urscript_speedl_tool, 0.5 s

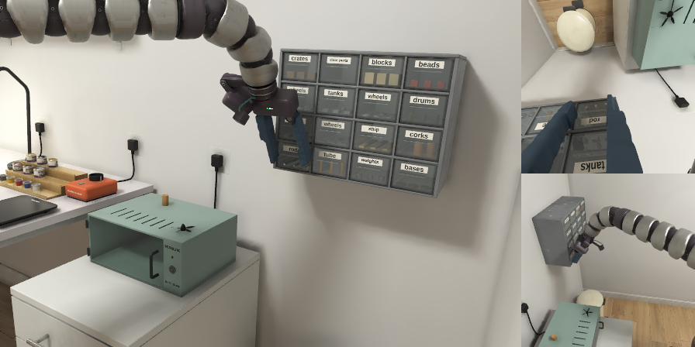R 50 224 1032, 22 88 43, -90 1 44, 69. Camera 585, 1 25 97, 100 -5 0

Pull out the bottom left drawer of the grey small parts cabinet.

speedl(in_tool([-0.003, -0.008, 0.001, 0.00, 0.00, 0.01]), a=5)
rq_move(105)
